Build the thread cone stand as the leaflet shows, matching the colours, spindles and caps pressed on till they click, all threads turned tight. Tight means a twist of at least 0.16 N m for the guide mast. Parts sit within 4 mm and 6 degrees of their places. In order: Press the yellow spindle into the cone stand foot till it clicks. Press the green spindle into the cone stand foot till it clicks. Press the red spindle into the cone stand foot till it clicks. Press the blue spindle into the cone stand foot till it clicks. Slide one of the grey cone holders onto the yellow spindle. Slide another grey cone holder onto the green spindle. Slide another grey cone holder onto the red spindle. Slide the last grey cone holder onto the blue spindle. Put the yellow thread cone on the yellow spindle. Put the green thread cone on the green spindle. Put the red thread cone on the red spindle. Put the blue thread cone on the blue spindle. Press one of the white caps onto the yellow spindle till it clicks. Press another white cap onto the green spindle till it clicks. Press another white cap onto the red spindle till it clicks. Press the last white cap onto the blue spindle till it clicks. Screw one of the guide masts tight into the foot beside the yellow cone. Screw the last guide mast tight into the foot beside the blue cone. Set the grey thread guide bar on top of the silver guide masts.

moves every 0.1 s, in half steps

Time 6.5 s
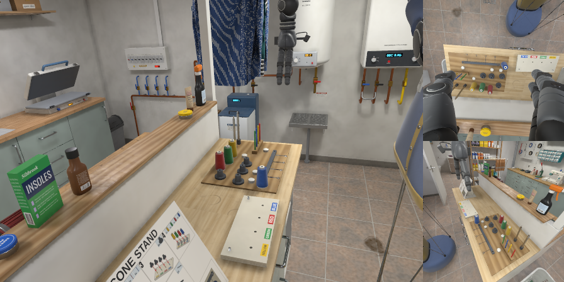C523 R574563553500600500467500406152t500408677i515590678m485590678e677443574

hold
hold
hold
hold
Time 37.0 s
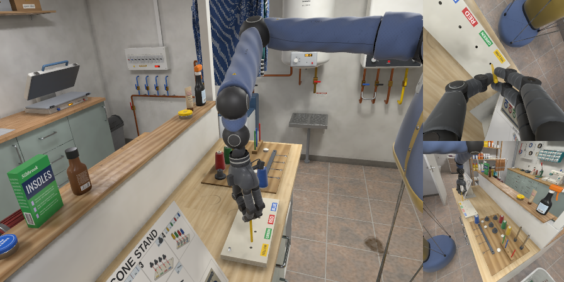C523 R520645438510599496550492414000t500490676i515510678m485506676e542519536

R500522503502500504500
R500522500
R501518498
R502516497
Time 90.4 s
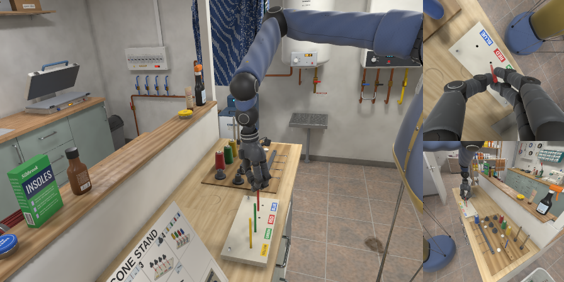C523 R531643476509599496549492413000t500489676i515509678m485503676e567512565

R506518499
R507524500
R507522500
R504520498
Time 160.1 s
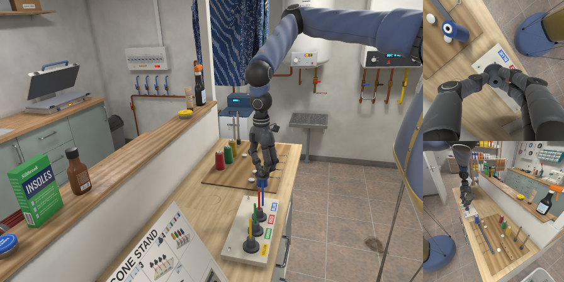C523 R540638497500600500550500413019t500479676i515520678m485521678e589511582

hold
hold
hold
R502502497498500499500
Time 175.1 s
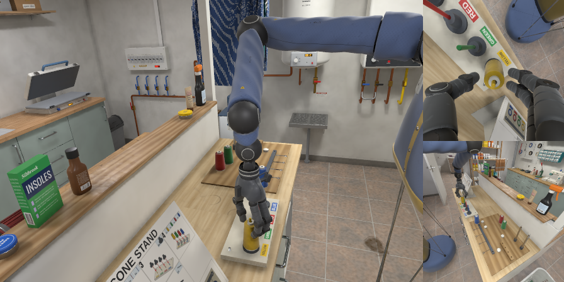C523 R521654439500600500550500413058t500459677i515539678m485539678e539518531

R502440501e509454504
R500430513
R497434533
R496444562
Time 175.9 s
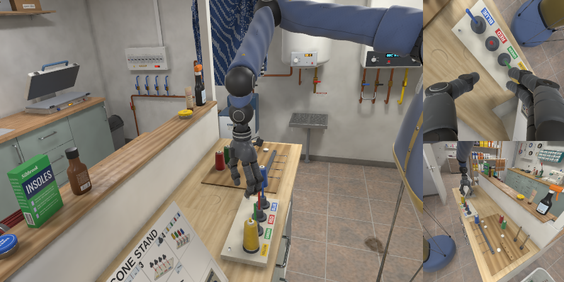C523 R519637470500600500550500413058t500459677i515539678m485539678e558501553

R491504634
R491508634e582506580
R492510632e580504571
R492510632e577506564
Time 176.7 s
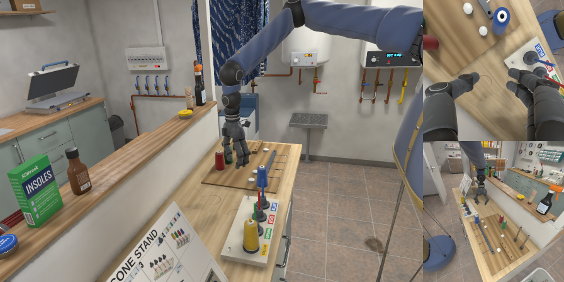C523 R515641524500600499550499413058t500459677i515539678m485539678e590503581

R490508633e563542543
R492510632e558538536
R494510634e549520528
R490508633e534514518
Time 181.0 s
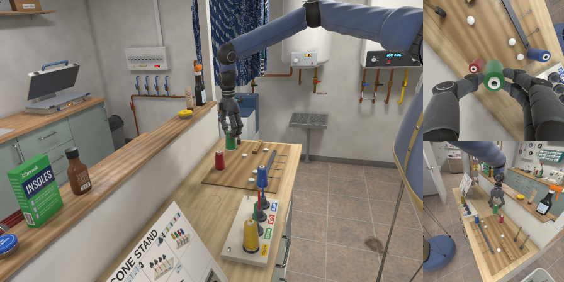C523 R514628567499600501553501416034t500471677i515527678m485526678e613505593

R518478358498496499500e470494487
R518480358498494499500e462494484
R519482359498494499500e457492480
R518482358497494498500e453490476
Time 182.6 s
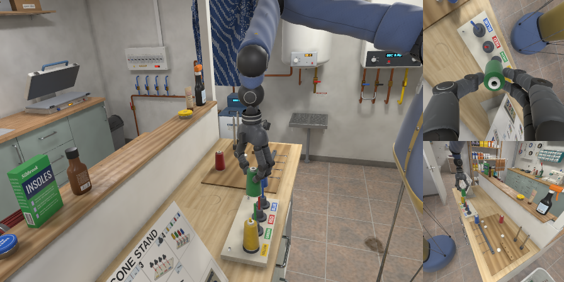C523 R527622460500600501564501423034t500471677i515527678m485526678e560493553

R504530478
R503516492
R504504495
hold
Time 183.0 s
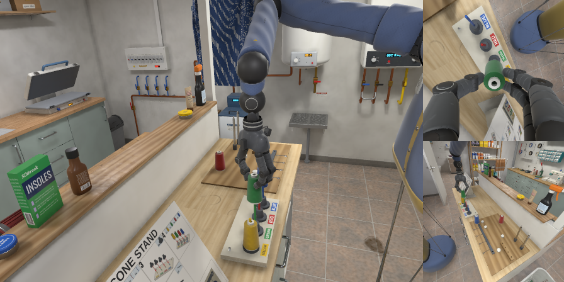C523 R527626459500600500564500423034t500471677i515527678m485526678e557496551

hold
R501504496
R500508493
R501510496
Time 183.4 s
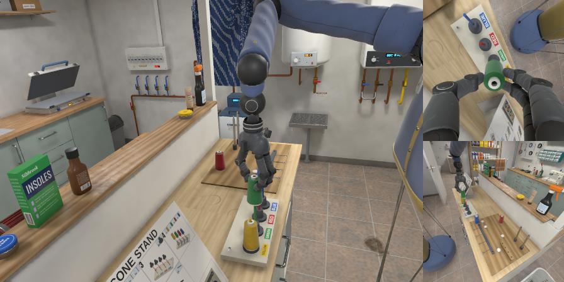C523 R527627458500600500564500423034t500471677i515527678m485526678e557497551

R501510496
R502514497
R502520497
R501534498
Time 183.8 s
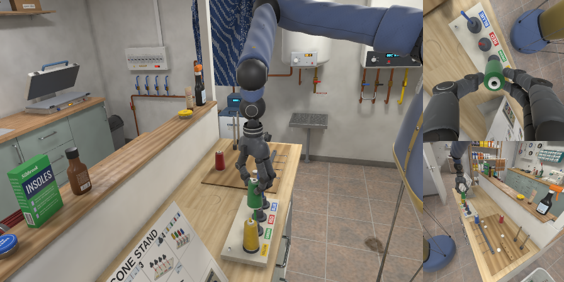C523 R527632458500600500564500423034t500471677i515527678m485526678e556500551

R502550497
R502566497e486548495
R502576497e487554498
R500576497e488560496
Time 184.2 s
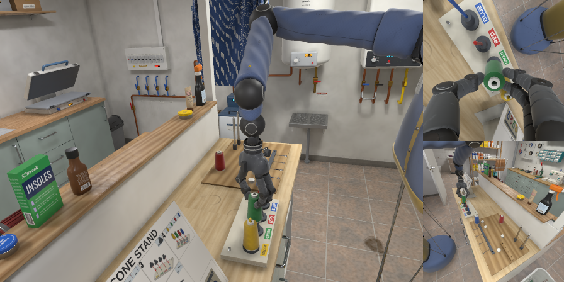C523 R527644458500600500564500423034t500471677i515527678m485526678e553509549

R504572498e491558498
R502552497
R502530497
R502512497
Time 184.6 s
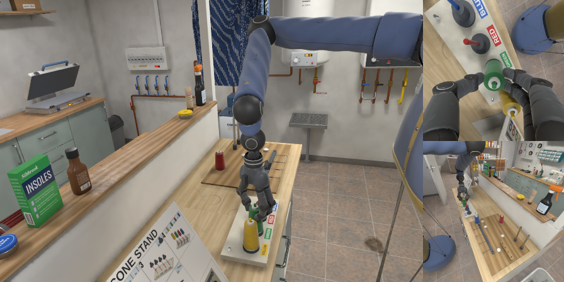C523 R527657458500600500564500423034t500471677i515527678m485526678e551519548

hold
R501498498
hold
Rt500506498i500496499m500496499
Rt500502500i500499500m500499500
Rt500499500i500501500m500501500
Rt500498500i500502500m500502500
Rt500496500i500503500m500503500
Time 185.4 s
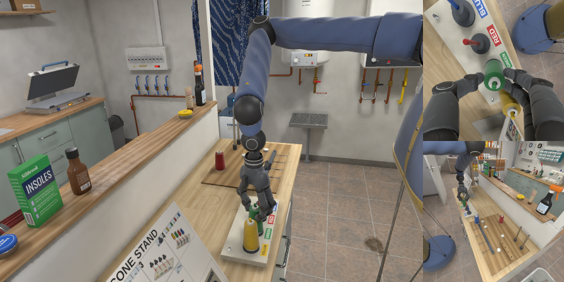C523 R527657458500600500564500423037t500469677i515529678m485528678e551519549

Rt500495500i500504500m500504500
Rt500490500i500510500m500511500
Rt500492500
Ri500506500
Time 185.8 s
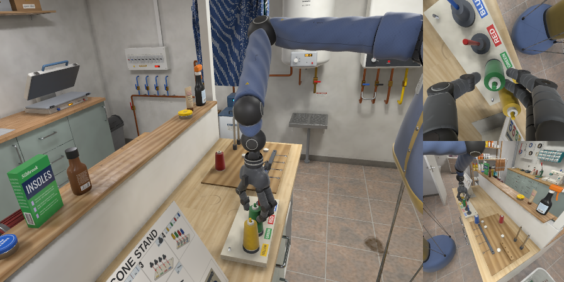C523 R527657458500600500564500423054t500460677i515537678m485537678e551519549

hold
hold
R500486497
R501472498
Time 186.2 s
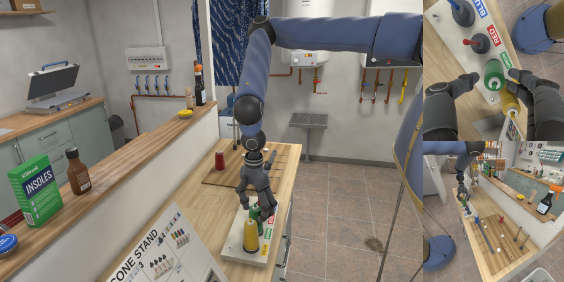C523 R527656458500600500564500423058t500459677i515539678m485539678e551518549

R501450498
R502436504
R496432522e527448523
R490438543501502498500
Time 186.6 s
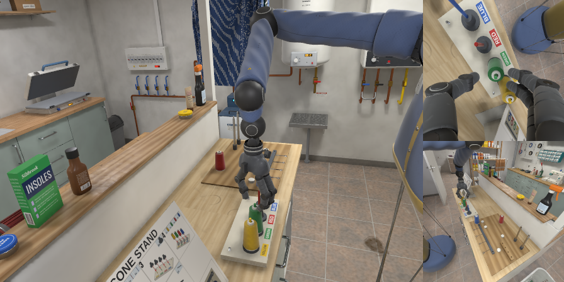C523 R527646459499600500564500423058t500459677i515539678m485539678e554510552

R483450572501504498500
R477466596500504500500
R473482618500504500500e579488575
R473496628501506498500e575496567
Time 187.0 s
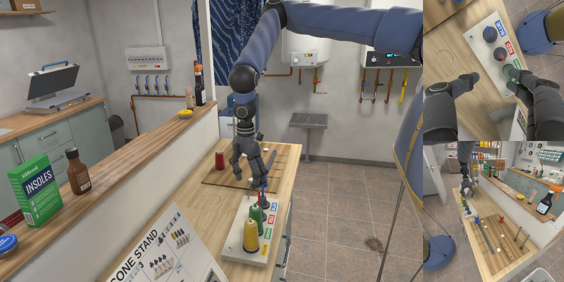C523 R522637480500600500562500422058t500459677i515539678m485539678e568504565

R469504630501506498500e573502563
R470510628502506501500e567506554
R470512628502506501500
R472512627
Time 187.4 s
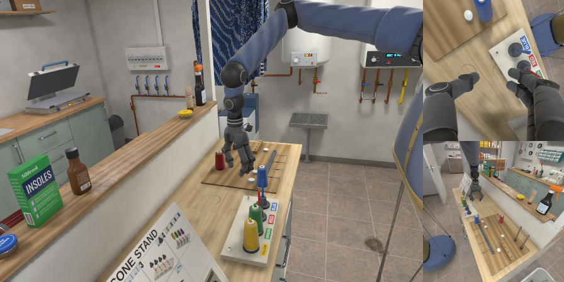C523 R517639505500600499559500419058t500459677i515539678m485539678e583504576

R472512627502504501500
R472512629502506501500e545508530
R472512629502506501500
R470508628502506501500
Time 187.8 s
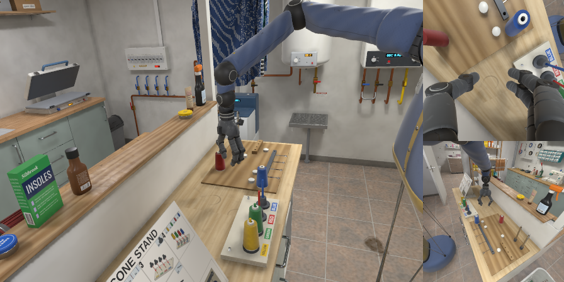C523 R509642536500600499556499417058t500459677i515539678m485539678e593506583

R470510628503506500500
R470512628504506501500
R472512627503504502500e515538514
R472512622503504502500e512538511
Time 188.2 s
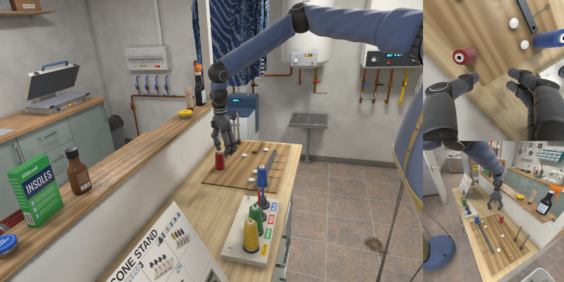C523 R503645564501600499553499415058t500459677i515539678m485539678e597511587

R477514606502504501500
R480514585502504501500
R486512555
R493510530503502502500
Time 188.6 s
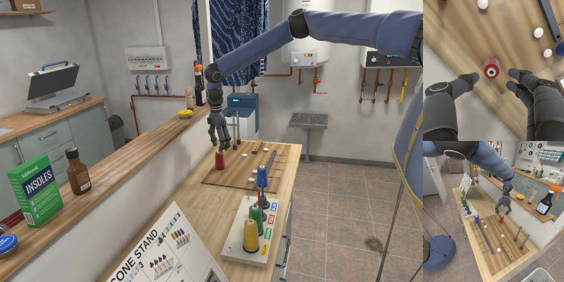C523 R499649582501600499550499414058t500459677i515539678m485539678e597516587

R497504510
hold
hold
R502514494t500505500i500496500m500495500
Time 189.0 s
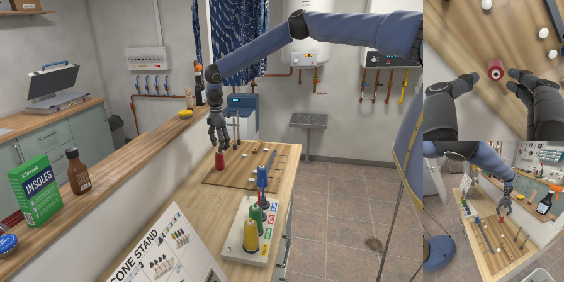C523 R498650585500600500550500413058t500459677i515539678m485539678e597516587

R502530491i500495500
R503542492t500505500i500495500m500494500
R502542494t500506500i500495500m500494500
R502534497t500506500i500495500m500494500
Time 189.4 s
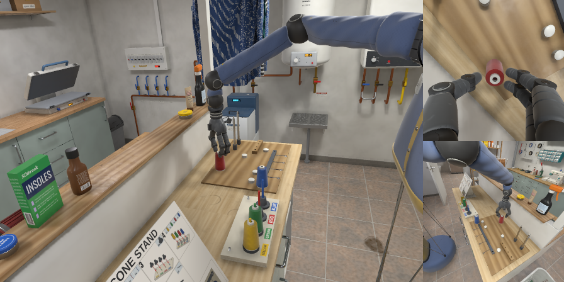C523 R498658584500600500550500413046t500465677i515534678m485533678e595521586

R502522497t500506500i500495500m500494500e483516492
R501510496t500506500i500495500m500494500
R501502496t500506500i500495500m500499500
Rt500501500i500495500
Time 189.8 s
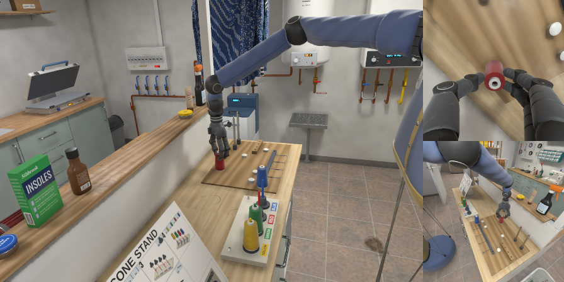C523 R498662584500600500550500413035t500471677i515528678m485529679e594522586

Ri500499500
R501498498t500504498i500498499m500495498
Rt500508497i500496498m500492498
Rt500509497i500495498m500492498
Rt500508498
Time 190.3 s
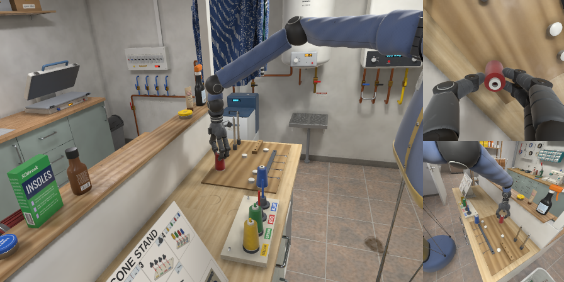C523 R498662584500600500550500413034t500472676i515527678m485528678e594522586

R502494497
R502490497
R501478496
R502466491
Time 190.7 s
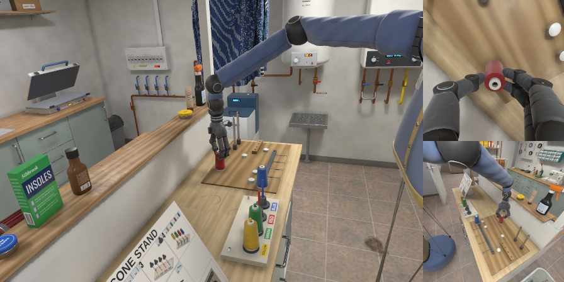C523 R499661584500600500550500413033t500472677i515527678m485528678e595522586

R508450473
R516436452501498498500
R525430424501496498500
R535438398498494499500e512470501
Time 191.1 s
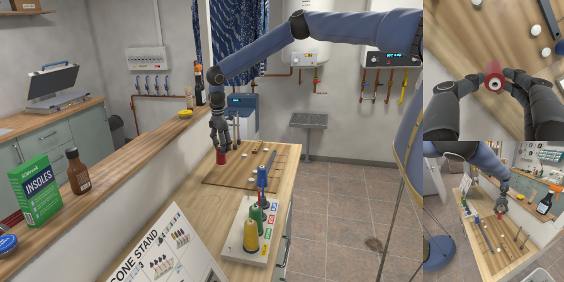C523 R501649575499600501551501414033t500472677i515527678m485528678e599515588

R540448382498494499500e508472499
R542454376498494499500e502478497
R540456375498494499500e492484494
R541464373500494497500e486486492
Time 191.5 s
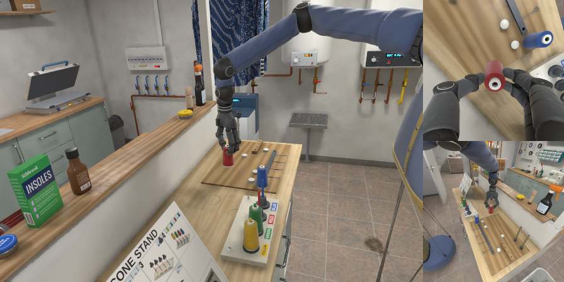C523 R509641553499600501554501416033t500472677i515527678m485528678e601509588

R540466372500494497500e480484487
R542466371498494499500e475486483
R542464371498494499500e472488484
R542464371498494499500e464484478
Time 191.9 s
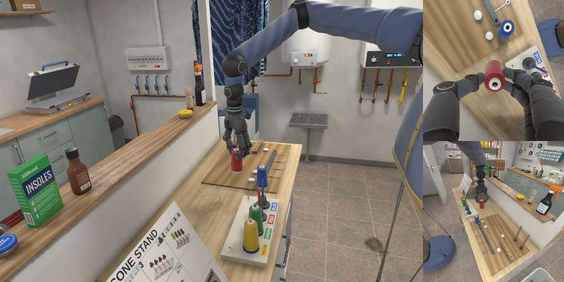C523 R518633524499600501558502419033t500472677i515527678m485528678e596505585

R542466371497494498500e458486473
R542466371497494498500e453482466
R540466372498494499500
R540472375500494497500
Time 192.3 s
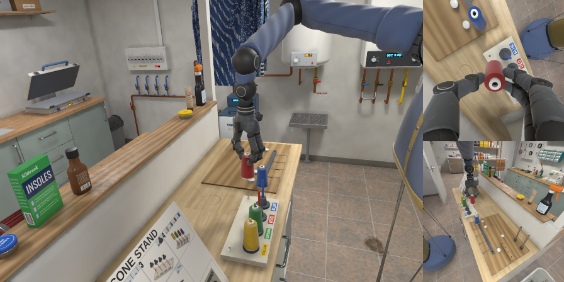C523 R527626498499600501562501421033t500472677i515527678m485528678e585501577

R536480389
R529492412498496499500
R520504440e470504477
R513510467
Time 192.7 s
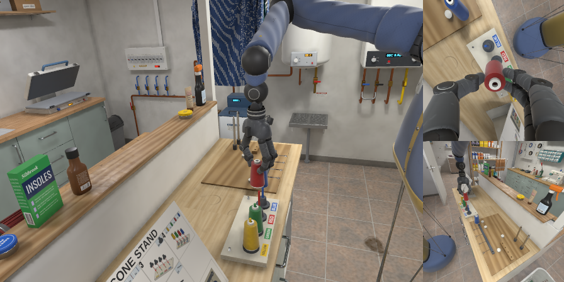C523 R533625479499600501564501423033t500472677i515527678m485528678e574499569

R506506485
R502500494498500499500
hold
hold
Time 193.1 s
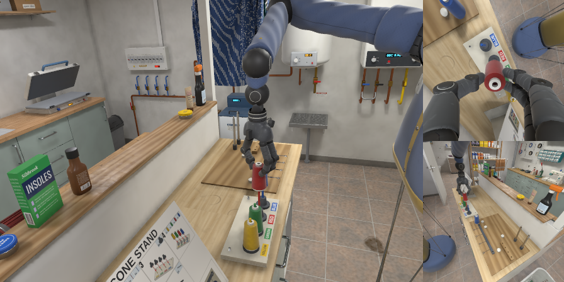C523 R534626478500600500564500423033t500472677i515527678m485528678e573500568

R502504494
R500508493
R501512496
R500510497
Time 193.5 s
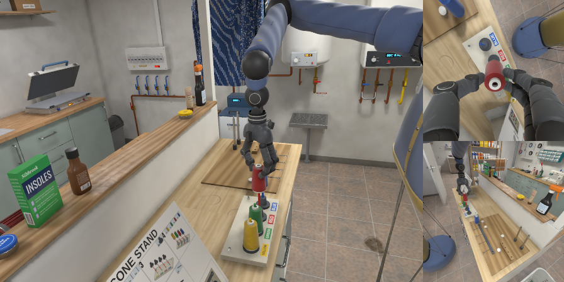C523 R533628477500600500564500423033t500472677i515527678m485528678e572501568

R502514497
R502518497
R502534497
R501548496
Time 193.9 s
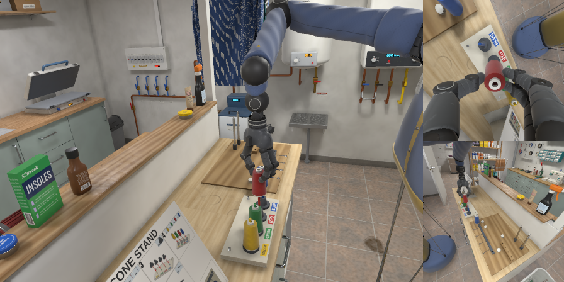C523 R533633477500600500564500423033t500472677i515527678m485528678e571505568

R502566497e488548499
R501578498e488554499
R502580497e490556500
R504570498
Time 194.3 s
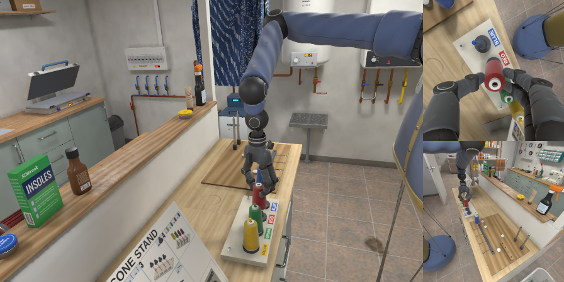C523 R533649477501600500564500423033t500472677i515527678m485528678e567516566

R502550497
R502532497
R502512497
hold
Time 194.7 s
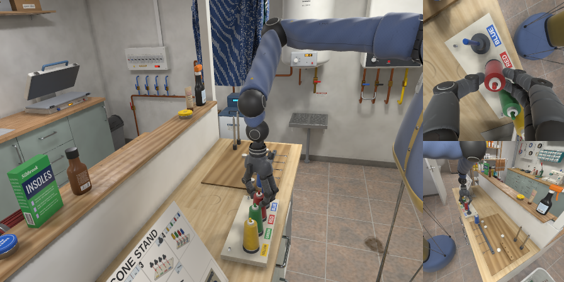C523 R533657477500600500564500423033t500472677i515527678m485528678e566522566

hold
Rt500506499i500496500m500495499
Rt500502500i500499500m500498500
Rt500499500i500501500m500501500
Rt500498500i500502500m500502500
Rt500497500i500504500m500503500
Rt500496500i500505500m500504500
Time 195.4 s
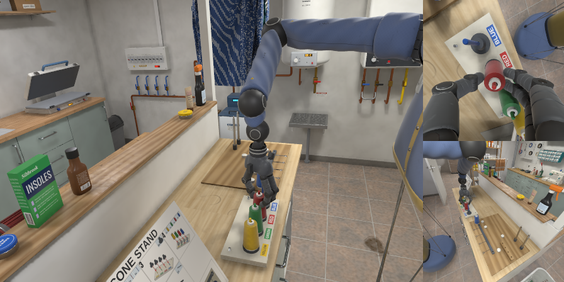C523 R533657477500600500564500423039t500469677i515530678m485531678e566522566

Rt500489500i500510500m500509500
R501498498t500491500
hold
hold
R502496497
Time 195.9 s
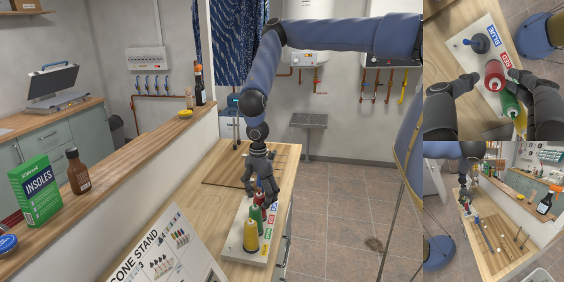C523 R533657478500600500564500423057t500459677i515539678m485539678e567522566

R501486496
R500472497
R500450500
R504434505
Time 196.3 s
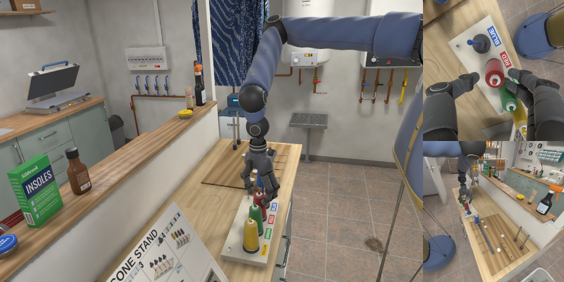C523 R533652478500600500564500423058t500459677i515539678m485539678e568519567

R505430519500502500500e535450524
R510438540500504500500
R514452568501506498500
R519466590501508498500
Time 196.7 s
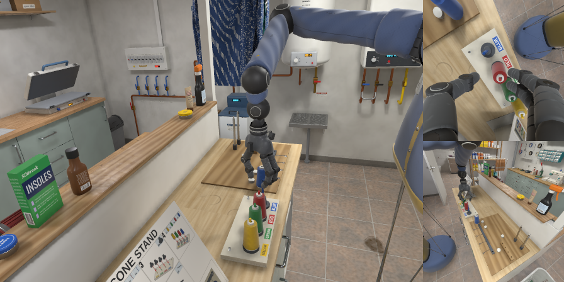C523 R535639486500600500562500422058t500459677i515539678m485539678e578509574

R521486601500508500500e597492564
R522498607500508500500e601500562
R522508607501510498500e598510557
R523512608501510498500e598516552
